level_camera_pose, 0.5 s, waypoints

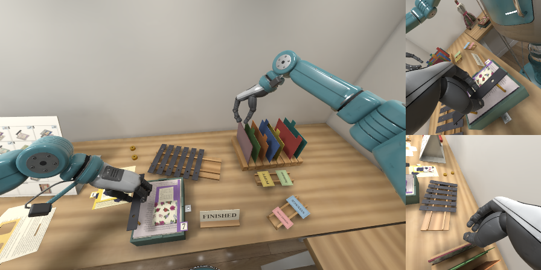R 154 344 445, -7 93 -37, -76 19 62, 12, tips 15 33 124, 21 60 125, 5 61 125. L -192 418 174, 2 100 0, -99 2 -12, 20, tips 15 -29 124, 21 -65 125, 5 -64 126. Base. Head -7 44. Camera 551, 0 69 72, 100 0 0
R538586361493593463424519562012t500500500i500500500m500500500 L452604293502600500401502488020t500500500i500500500m500500500 B500500500 E500500

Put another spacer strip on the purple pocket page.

R557583368498600504403497524013 L452604293502600500401502489006t500494498i500502500m499503498
